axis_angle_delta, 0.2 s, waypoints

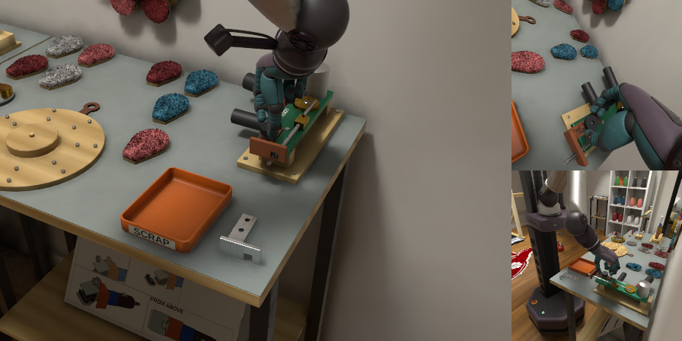R 601 -79 81, 0 0 -100, 67 74 0, 30, tips 16 24 124, 24 68 125, 7 70 126, -10 41 63, -22 40 57. Base. Camera 24 -483 519, 64 48 -60, 62 -79 4

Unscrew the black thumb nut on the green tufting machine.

position: -0.1 -0.1 0.0; rotation: 0.00 0.00 -1.00 62.3; thumb: 0.0 0.0 0.0; index: 0.0 0.1 0.0; middle: 0.0 0.0 0.0; ring: 0.0 -0.1 0.2; little: 0.0 0.0 0.2
base: -0.1 0.0 0.0
